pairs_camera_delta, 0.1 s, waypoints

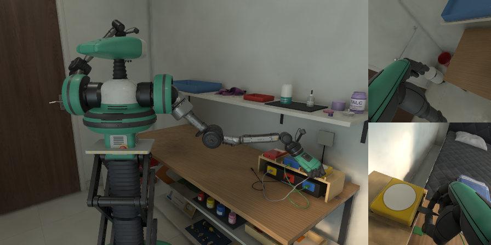R 591 246 1089, 32 83 46, 56 22 -80, 2, tips 17 34 106, 20 57 108, 7 45 62, -10 44 55, -22 42 50. L -364 -401 1537, 1 97 26, -2 26 -97, 96, tips 15 12 123, 21 -106 124, 4 -106 125, -13 -107 122, -28 -104 102. Base. Camera 636, -1 -97 -26

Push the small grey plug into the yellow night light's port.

R: position x=+2 y=+0 z=+2 rotation rx=+0.0 ry=+1.0 rz=+0.3 grip=-2 thumb thumb_x=+2 thumb_y=+15 thumb_z=-8 index index_x=+2 index_y=-15 index_z=-10 middle middle_x=+0 middle_y=+0 middle_z=+1 ring ring_x=+0 ring_y=-1 ring_z=+0 little little_x=+1 little_y=-1 little_z=+1 | L: position x=+1 y=+0 z=+0 rotation rx=+0.2 ry=+0.0 rz=-0.1 | base forward=+0 left=+0 turn_left=+0.1
